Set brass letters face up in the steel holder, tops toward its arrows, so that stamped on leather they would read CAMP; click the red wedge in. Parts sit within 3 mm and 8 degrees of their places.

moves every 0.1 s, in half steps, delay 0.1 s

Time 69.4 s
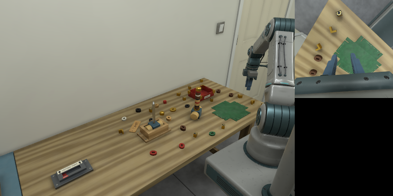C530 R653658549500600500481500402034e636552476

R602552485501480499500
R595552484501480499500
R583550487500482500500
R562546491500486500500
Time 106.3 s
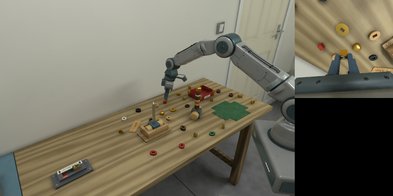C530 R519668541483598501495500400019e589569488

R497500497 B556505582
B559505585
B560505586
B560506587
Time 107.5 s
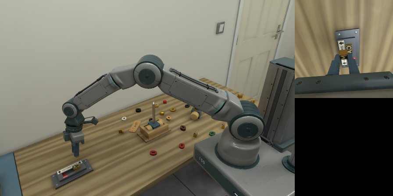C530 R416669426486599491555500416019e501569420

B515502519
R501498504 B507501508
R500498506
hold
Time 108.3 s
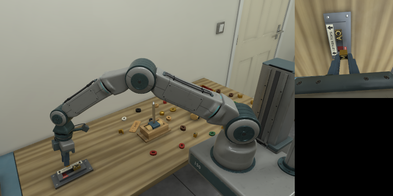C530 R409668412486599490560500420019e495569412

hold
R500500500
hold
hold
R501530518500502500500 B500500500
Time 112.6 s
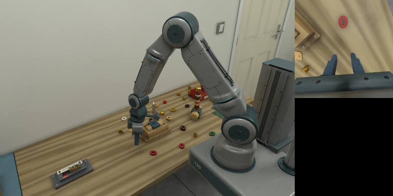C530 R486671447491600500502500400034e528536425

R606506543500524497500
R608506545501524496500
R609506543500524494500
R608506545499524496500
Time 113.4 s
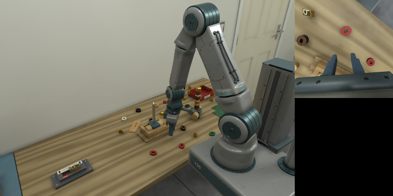C530 R530674465496600501468500405034e547531440

R605512542499522496500
R595516538499522496500
R577520531499518496500
R555522524500512497500
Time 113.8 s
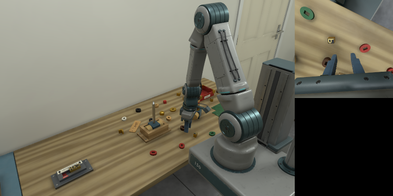C530 R551676473499600500453499412034e557533449

R534518514501508499500
hold
R504502501
hold
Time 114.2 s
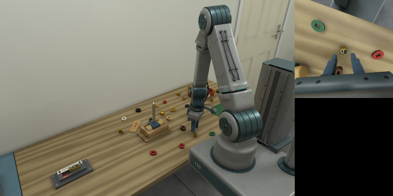C530 R559679477500600500447500415034e562535455

R500500500
R501506499
R503518497
R504528499500502500500
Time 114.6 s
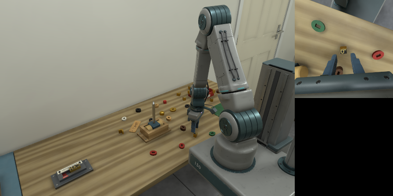C530 R559680476500600500447500415034e561536455

R503530500
R500528500
R500520500
R499512501
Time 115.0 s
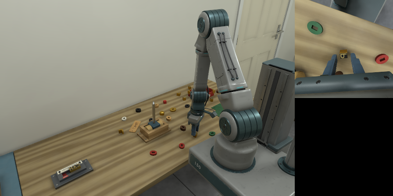C530 R560686476500600500446500416034e562540461

hold
R500502500
hold
hold
R500500500500500500466
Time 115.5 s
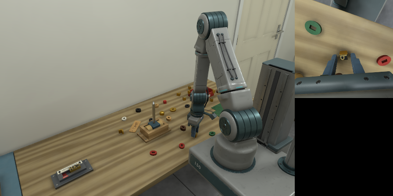C530 R560687476500600500446500416034e562541463

hold
hold
hold
R499488499
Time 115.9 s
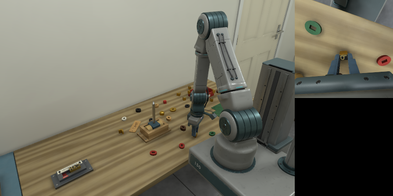C530 R560687476500600500446500416019e562541463

R499466499
R489442494500496500500
R472424489500492500500
R450418482499488499500
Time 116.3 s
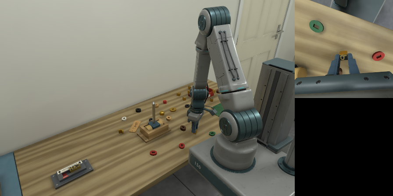C530 R558679476500600500448500415019e561536457

R429420475499486499500
R415432469500482500500
R408446465500478500500
R402462462500478500500
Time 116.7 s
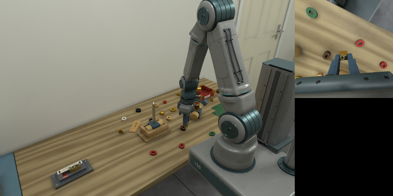C530 R544664471500600500457500410019e556527436

R397474459500478500500
R394486457499476501500
R392496455499476501500
R392504455499476501500
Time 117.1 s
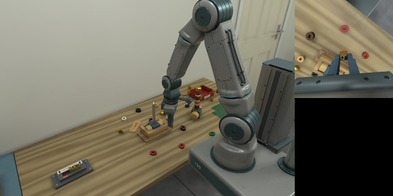C530 R523659462500600500473500404019e551525426

R392508455500476500500
R395512455500478500500
R397514454500478500500
R397516454499478501500e438528483
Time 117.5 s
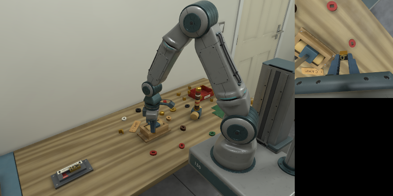C530 R501661453501600500489500401019e540528424

R395516455499476501500e439530482
R395512455501476501500e443530483
R395508455501478501500e448530485
R395504455499478501500e448532485
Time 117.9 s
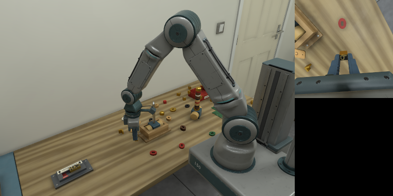C530 R480664444500600500506500400019e528534420

R395506455499476501500e448538485
R395506455500476500500e448540485
R395506455501476501500
R394508457501478501500
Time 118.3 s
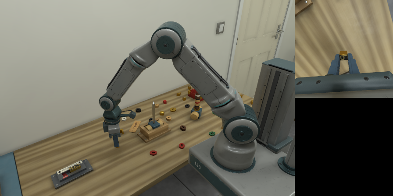C530 R461665436501600500520500402019e517542417

R395510455499478501500
R397510457499476501500
R397510457499476501500
R397514457501476501500
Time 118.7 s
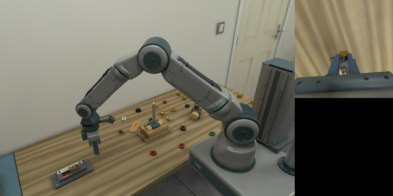C530 R437668426500600500538500407019e506553414

R395518455501478501500
R401520458501478501500
R408522462499480501500
R425526471499484501500
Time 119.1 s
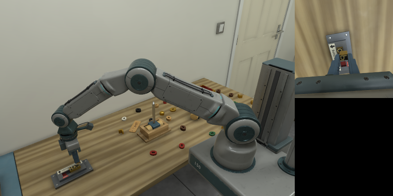C530 R416671418501600500552500415019e495569411

R448530479499490501500
R470524487501494501500
R486512494
hold
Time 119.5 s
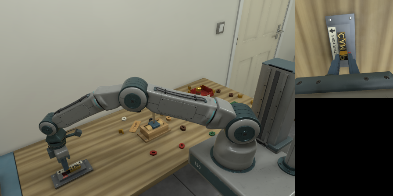C530 R406677414500600500558500418019e488585409

R501498501499500501500
R501498501
hold
R500502500
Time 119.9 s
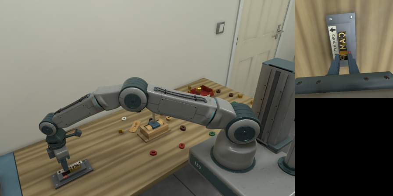C530 R406677414500600500558500418019e488585409

R500504500
R499512501
R499520501
R500526500
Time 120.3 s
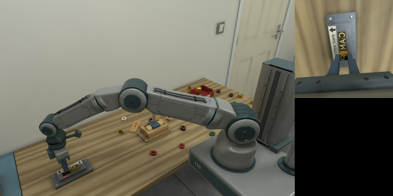C530 R406679414500600500558500418019e488586409

R500524500
R501522501
R501518501
R503512503
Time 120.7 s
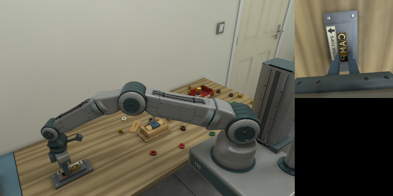C530 R406684414500600500558500418019e487589409

R501506501
R501504501
hold
hold
R501502501501500499515
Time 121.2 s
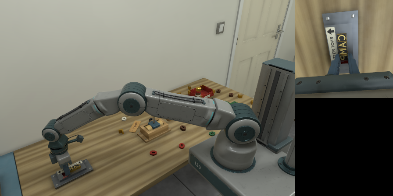C530 R406685414500600500558500418019e487590409

hold
hold
hold
R500488500
R501468501
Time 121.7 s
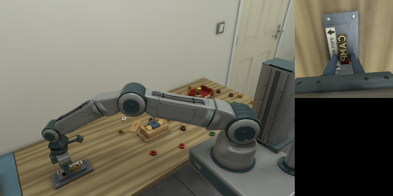C530 R407685414500600500558500418034e487590409

R509452511499504501500
R520450525500510500500
R534458545500516500500
R550466563500522500500
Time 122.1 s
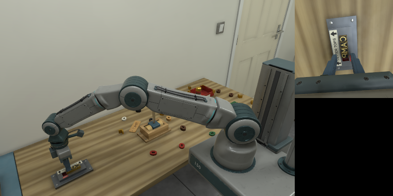C530 R408679416500600500556500417034e489583410

R561472580500528500500
R567478586500530500500
R570488589499532499500
R570494592499532499500
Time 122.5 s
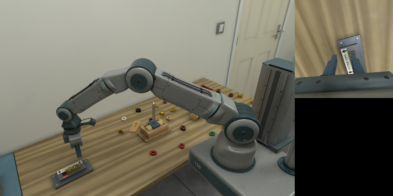C530 R420671431499600500539500408034e495569417

R568498593500532500500
R570500592501530499500
R571502590501532499500
R570502592500532500500
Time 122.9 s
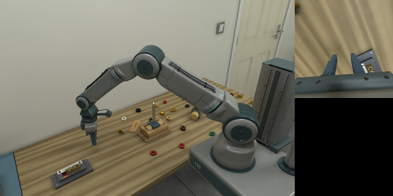C530 R434671450500600500518500402034e502561425

R570504592500532500500
R570506592499530499500
R570506592499530499500
R570506594500532500500
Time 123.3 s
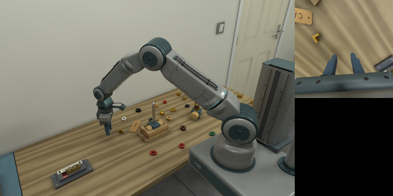C530 R448672468500600500496500400034e508558433

R570504592500532500500
R570502592500532500500
R570500592500532500500
R571500590501532499500
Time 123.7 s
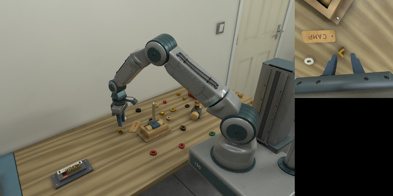C530 R463673487500600500473499404034e513557443

R571502590501532499500
R571502590500532500500
R573502592500532500500
R571502590500532500500
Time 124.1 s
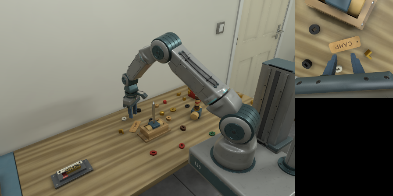C530 R477673506500600500452500412034e518558451

R570502589500530500500
R571502590500530500500
R573502592500532500500
R571504590500532500500
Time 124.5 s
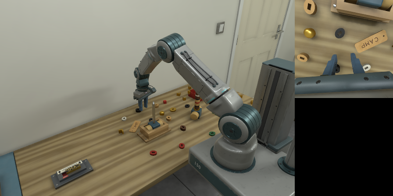C530 R492673524500600500434500425034e524562461

R571504590500532500500
R571506590500532500500
R571508590500532500500
R571510590503532500500
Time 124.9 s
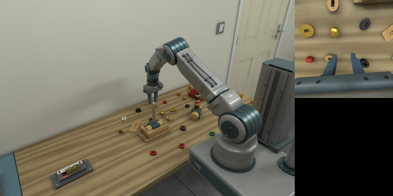C530 R506674543500600499419499442034e530569472

R567510583503530500500
R558512575500526500500
R547516561500522500500
R536520544500516500500
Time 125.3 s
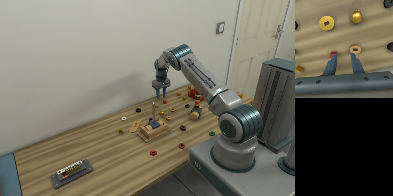C530 R520676560500600500408500460034e537580482

R521516527500510500500
hold
hold
hold
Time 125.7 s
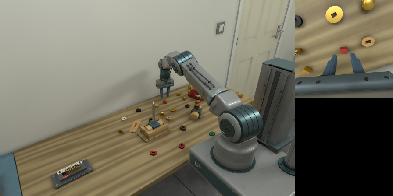C530 R525679566500600499405500468034e541588486

hold
hold
R501512499500502500500
R500526497500504500500
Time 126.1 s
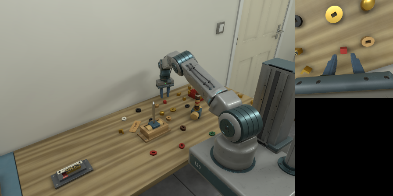C530 R525679566500600500405500468034e540588486

R500534497
R499532499
R500524500
R500518500
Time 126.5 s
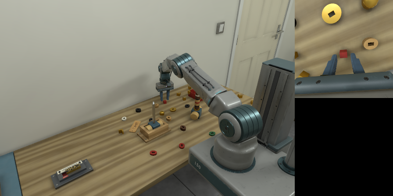C530 R524685566500600499405500469034e540591487

hold
R500502500
hold
hold
R500500500500500500466
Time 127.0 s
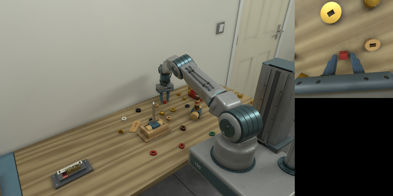C530 R525687566500600500405500469034e540593487

hold
hold
hold
R500486500
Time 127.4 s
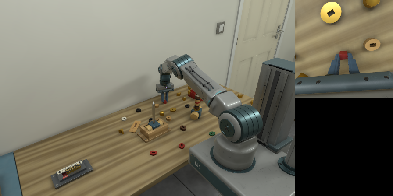C530 R525687566500600499405500469019e540593487

R500466497
R491440489501496501500
R481422473500490500500
R464414456500482500500
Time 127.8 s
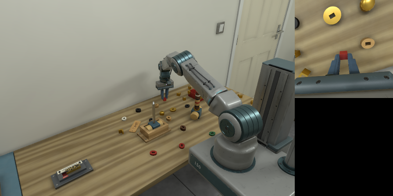C530 R524679565499600500405499468019e540588486

R453418439500476500500
R443430427500472500500
R436444417499470499500
R430462411499468499500
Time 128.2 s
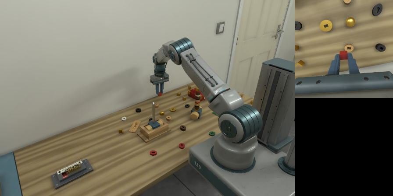C530 R514664552499600500412499452019e536570476

R427476408500466500500
R427486408500466500500
R427496406500468500500
R427504406500468500500
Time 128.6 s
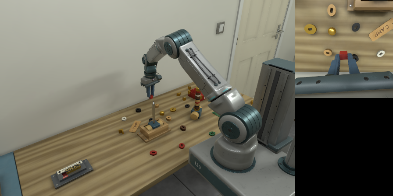C530 R499659533500600500426500433019e530559464

R426508407500468500500
R426510407500468500500
R426512407499468499500
R427516406500470500500
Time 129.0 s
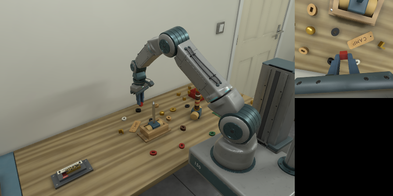C530 R484661514500600500443500418019e525553454

R427518406500470500500
R426518407500468500500
R426514407500468500500
R427510408500468500500
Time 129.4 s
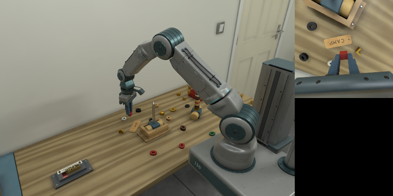C530 R469664495500600500463500407019e519553445

R427504406500468500500
R427502406499468501500
R427502406499468501500
R426504407500468500500
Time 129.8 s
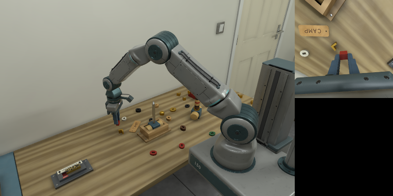C530 R454665476500600500484500401019e513553437

R425504406500468500500
R426504407500468500500
R429504407500468500500
R427506406500468500500
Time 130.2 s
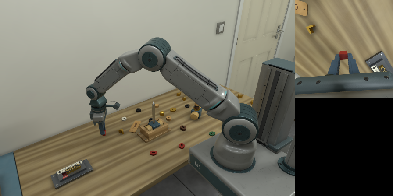C530 R439666457500600500507500400019e506557429

R427508406500468500500
R426510407499468501500
R427512408500468503500
R427512406501470501500
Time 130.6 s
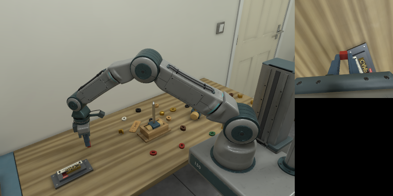C530 R424668438500600500530500405019e499564421

R427514406500470500500
R432518413500470500500
R439522422499472501500
R450524437499478501500
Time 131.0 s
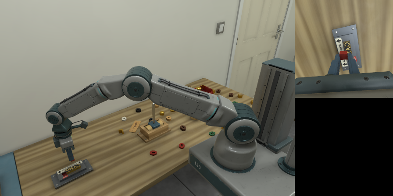C530 R410671420500600500549500413019e491577413

R464528453500484500500
R479524473
R491512489
R499502499500500503500
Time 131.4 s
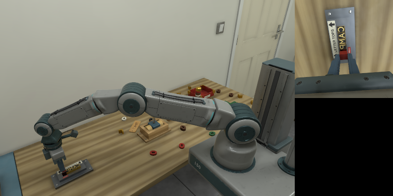C530 R403676412501600500558500418019e487589408

hold
hold
hold
R500504503
R500510503
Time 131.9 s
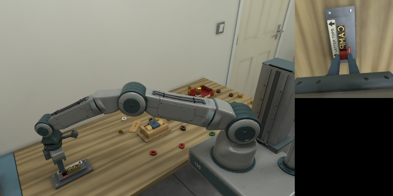C530 R403676411499600500558500418019e487589408

R500520503
R500524500500498500500
R500526500
R500524500
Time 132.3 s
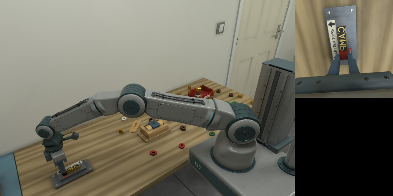C530 R403680412500600500558500418019e486591408

R500522500
R500516500
R500510500
hold
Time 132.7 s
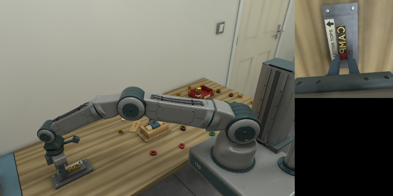C530 R403684412499600500558500419019e486594408

hold
R501508501
R501514501
R501522501
R500526500
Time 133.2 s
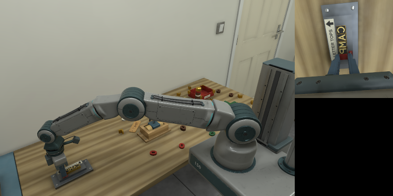C530 R403684412499600500558501419019e486594408

R501526501
hold
hold
R501514501
